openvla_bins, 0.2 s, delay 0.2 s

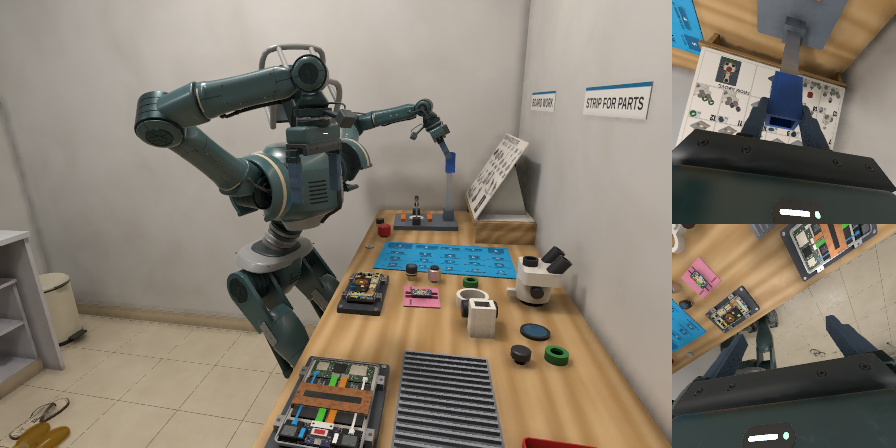R -35 -65 747, 5 96 29, -55 27 -79, 110. L 438 -268 1522, 49 86 16, 19 -29 94, 42. Base. Camera 484, -5 -96 -29

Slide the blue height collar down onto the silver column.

128 128 128 128 128 128 255 128 131 129 128 128 128 75 128 128 128
